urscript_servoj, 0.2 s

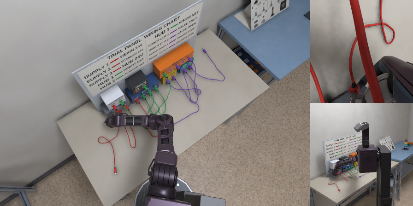R joints 0 56 -12 87 39 -53 -62, 419 -484 45, 18 -73 -66, 50 64 -58, 3, tips 14 27 104, 13 49 106, 6 37 53, -8 36 47, -18 35 43. Torso joints 801. Base. Camera 85 -105 1322, 7 -38 -92, -99 -16 -1
servoj([-0.0078, 0.9821, -0.2122, 1.5244, 0.6807, -0.9255, -1.0819])
rq_move(246)
set_thumb([0.014, 0.027, 0.104])
set_index([0.013, 0.049, 0.106])
set_middle([0.006, 0.037, 0.053])
set_ring([-0.008, 0.036, 0.047])
set_little([-0.018, 0.035, 0.043])
set_torso([0.801])
set_base([0.000, 0.000, 0.0000])

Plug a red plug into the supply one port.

servoj([0.0850, 0.9852, -0.2688, 1.4418, 0.7444, -0.9587, -1.1974])
rq_move(255)
set_thumb([0.016, 0.051, 0.094])
set_index([0.018, 0.024, 0.094])
set_middle([0.005, 0.037, 0.053])
set_base([0.000, 0.000, 0.0003])
